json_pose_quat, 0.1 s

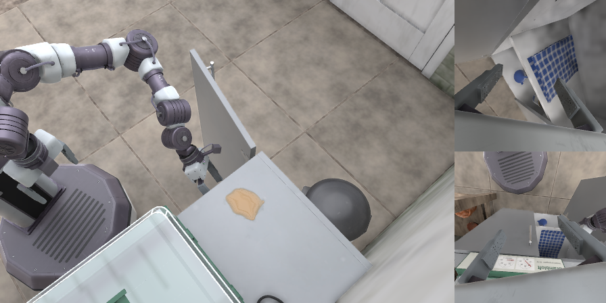R 305 52 918, 0 0 -100, 0 100 0, 104. L 569 317 577, 65 -14 -75, 37 -80 47, 104. Camera 834 -43 1757, -23 38 -90, 87 50 -1
{"right": {"position": [0.305, 0.052, 0.918], "rotation": [0.000, 0.000, -1.000, 0.001], "gripper": 0.104}, "left": {"position": [0.569, 0.317, 0.577], "rotation": [0.168, 0.896, 0.265, 0.313], "gripper": 0.104}}

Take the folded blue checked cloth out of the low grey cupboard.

{"right": {"rotation": [0.000, 0.000, -1.000, 0.000]}, "left": {"position": [0.610, 0.299, 0.554], "rotation": [0.123, 0.918, 0.169, 0.337]}}
